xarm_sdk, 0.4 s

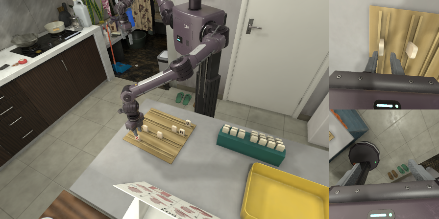R 354 -372 389, 0 0 -100, 0 -100 0, 110. L 614 180 84, 0 0 -100, -90 -43 0, 28. Base. Camera 826 894 943, -36 -63 -69, -83 55 -6
right.set_servo_cartesian([354.1, -372.1, 388.9, -179.9, 0.1, 0.0])
right.set_gripper_position(850)
left.set_servo_cartesian([613.9, 180.2, 84.5, 179.8, 0.0, -64.3])
left.set_gripper_position(215)
base.move(0.0, 0.0, 0.0)

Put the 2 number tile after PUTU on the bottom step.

right.set_servo_cartesian([353.8, -371.4, 389.2, -180.0, 0.1, 0.0])
left.set_servo_cartesian([624.8, 176.7, 83.5, 180.2, 0.0, -65.1])
base.move(0.0, -0.1, 0.0)
